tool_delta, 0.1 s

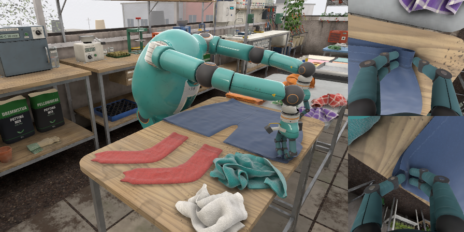R 406 501 785, 7 100 1, -8 0 100, 6, tips 0 -10 140, 12 14 143, -12 13 143. L 609 500 1164, -5 100 4, 83 6 -56, 29, tips 0 23 144, 12 -23 146, -12 -23 146. Base. Camera 1317, 0 39 92, 100 1 0

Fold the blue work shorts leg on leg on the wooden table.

R500501500500500500494t500506499i500492499m500493499 L500498503504500500471t500477490i500519494m500519494 B500500500
